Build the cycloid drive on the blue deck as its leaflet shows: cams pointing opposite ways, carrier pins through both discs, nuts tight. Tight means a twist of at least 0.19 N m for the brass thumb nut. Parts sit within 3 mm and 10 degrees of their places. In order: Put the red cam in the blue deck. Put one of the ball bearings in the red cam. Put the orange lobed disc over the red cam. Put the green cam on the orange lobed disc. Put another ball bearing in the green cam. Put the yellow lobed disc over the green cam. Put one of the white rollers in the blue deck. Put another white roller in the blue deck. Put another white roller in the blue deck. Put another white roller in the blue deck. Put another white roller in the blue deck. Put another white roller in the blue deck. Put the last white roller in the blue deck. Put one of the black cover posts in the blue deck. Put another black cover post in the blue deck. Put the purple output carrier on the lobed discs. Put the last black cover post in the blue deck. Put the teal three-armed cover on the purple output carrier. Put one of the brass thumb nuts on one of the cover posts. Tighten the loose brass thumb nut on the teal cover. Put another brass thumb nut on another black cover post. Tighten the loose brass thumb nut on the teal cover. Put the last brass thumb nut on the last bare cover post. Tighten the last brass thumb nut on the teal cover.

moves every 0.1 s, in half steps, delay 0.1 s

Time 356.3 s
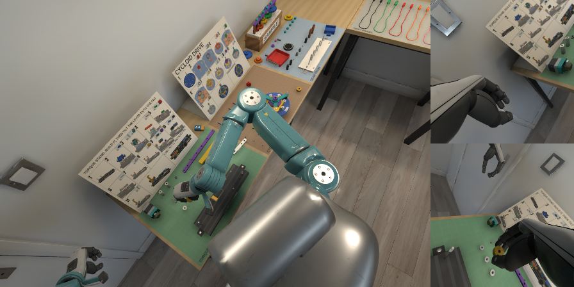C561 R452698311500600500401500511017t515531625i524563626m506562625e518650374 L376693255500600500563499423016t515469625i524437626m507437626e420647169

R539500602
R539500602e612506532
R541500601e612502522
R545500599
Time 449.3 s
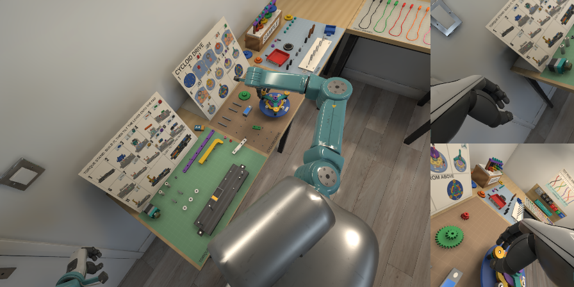C561 R530706430500600499545500589030t515524625i524569626m506570626e584657374 L376693255500600500563499422016t515469625i524437626m507437626e419649169

R500500500500384500500e582540450
R502500500500386502500
R500500500498390502500
R502500502498396502500
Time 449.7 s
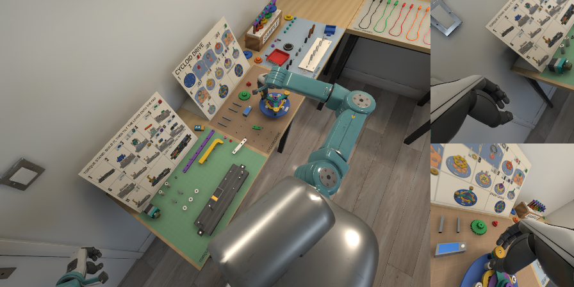C561 R530706430501600500465501594030t515524625i524569626m507570626e598663366 L376693255500600500563499423016t515469625i524437626m507437626e419649169

R500500502500400502500
R500500502500402502500
R500500502498402502500
R500500502498400500500
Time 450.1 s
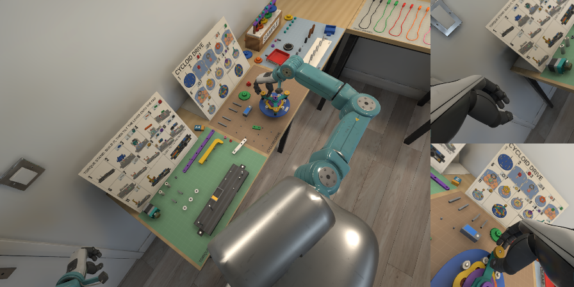C561 R530706430501600500412501547030t515524625i524569626m507570626e597663366 L376693255500600500563499423016t515469625i524437626m507437626e419649169

R500500502500396500500
R500500500500388500500
R498498500500392502500t500507500i500495500m500495500
R496498501500414502500i500494500m500494500e395466541
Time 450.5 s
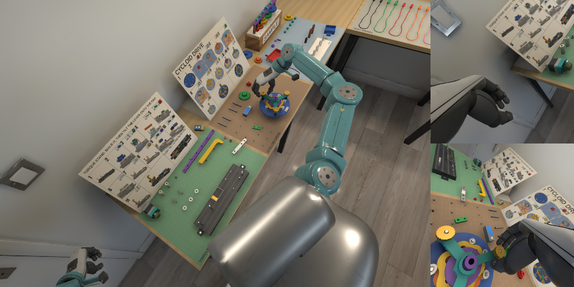C561 R530706430500600500404500473028t515525625i524568626m507569626e580656376 L376693255500600499563499423016t515469625i524437626m507437626e419649169

R498500498500440500500t500507500i500494500m500494500
R500498500502470500500t500501500i500494500m500494500
Rt500500499i500499499m500494499
Rt500507498i500498499m500498499
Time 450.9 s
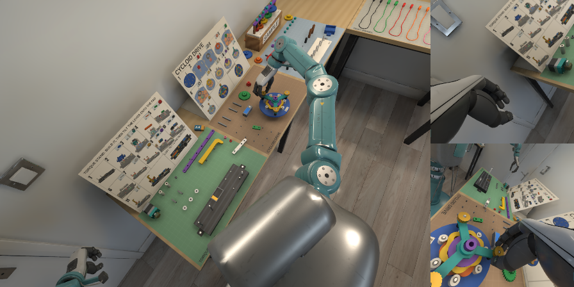C561 R530706430499600500415499448019t515528625i524563626m507562626e570653379 L376693255500600499563499423016t515469625i524437626m507437626e419649169

R500502500500500498500t500513497i499496499m499497498
Rt500514497i499495499
R500500500t500512497
R500500500500520500500m500496498
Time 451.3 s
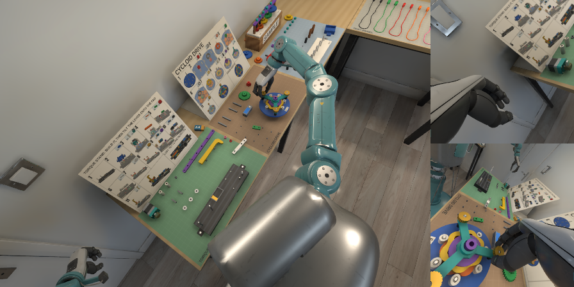C561 R530706430500600500415500448017t515530625i524563626m506563625e569653380 L376693255500600499563499423016t515469625i524437626m507437626e419649169

R500500500500544500500
R502500500500572500500
R500500500500596500500i499495498
R500500500500606500500t502512497i499494498m500495498
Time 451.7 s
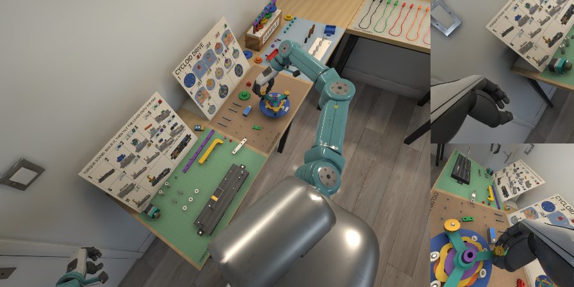C561 R530706430501600500400501493017t514530625i524562626m506563625e587657373 L376693255500600500563499423016t515469625i524437626m507437626e419649169

R500500500500606502500t502513496m500494498e572544453
R500500500500602502500t502514496i499493498
R500500500500600502500
R500500500500600500500e516508486
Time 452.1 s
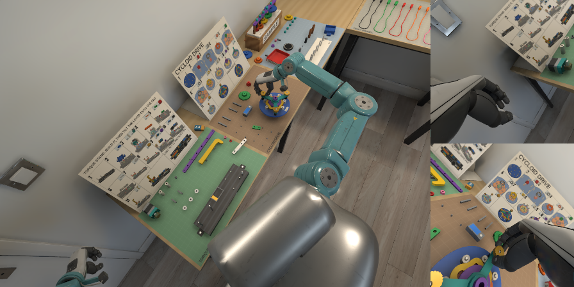C561 R530706430501600500422501563017t514531624i524562625m506563625e599664365 L376693255500600500563499423016t515469625i524437626m507437626e419649169

R500500500500600500500t503514496
R500500502500602500500
R500500502500608500500
R500500502500614500500
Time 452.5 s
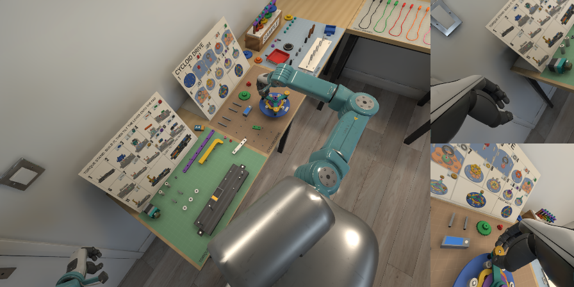C561 R530706430501600499485501599017t515531624i524562625m506563625e596662367 L376693254500600499563499423016t515469625i524437626m507437626e419649169

R500500502502618500500
R500500502502618500500
R500500502500618500500e401464545
R500500502500618500500
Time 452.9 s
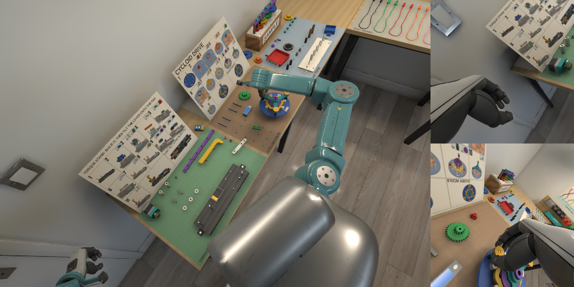C561 R530706430499600500564501577017t515530625i524562625m506563625e579655377 L376693254500600499563499423016t515469625i524437626m507437626e419649169

R502498502500620498500e393472530
R502500500500618498500t502513496i499494498m500495498
R500498500500602500500t501506498i499498499m500498499
R502500500498578500500t501500500i500501500m500501500e432494506
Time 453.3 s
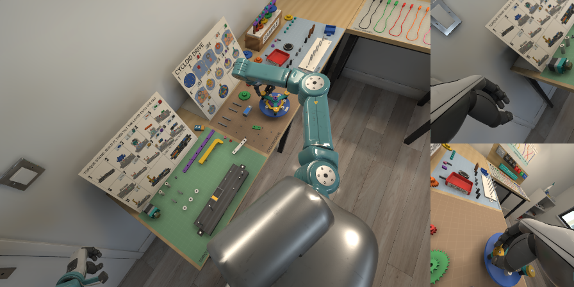C561 R530706430500600500600500506017t514530624i524562625m507563625e559652381 L375693255500600499563499423016t515469625i524437626m507437626e419649169

R500500500498530500500t500499500i500501500m500501500
R500498500500478500500t501499500i500502500m500502500
R502500500500432500500t501498500i500502500m500502500
R502500500500402500500t500497500i500504500m500504500
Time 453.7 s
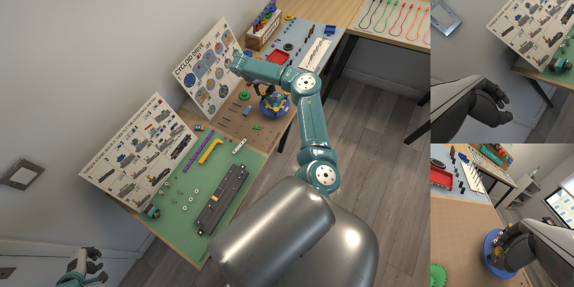C561 R530706430500600500599500513022t515527625i524564625m507565625e560651381 L376693255500600499563499423016t515469625i524437626m507437626e419649169

R500500500500388502500t500495500i500505500m500505500
R500500500500384502500t500497499
R500500500500382500500t500499500
R498500500500382500500
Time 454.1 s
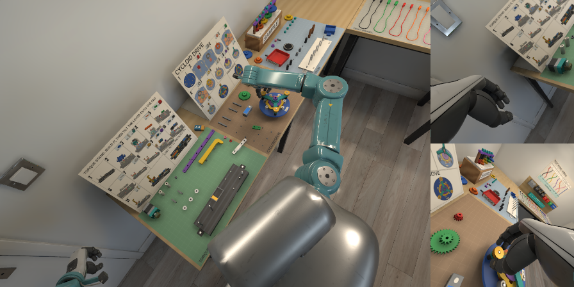C561 R530706430500600500557500582031t515523624i524569625m507569625e581655376 L376693255500600500563499422016t515469625i524437626m507437626e419649169

R500500498500384500500e590540451
R500502498498384502500
R500502500498388502500e558540455
R502500502500392502500
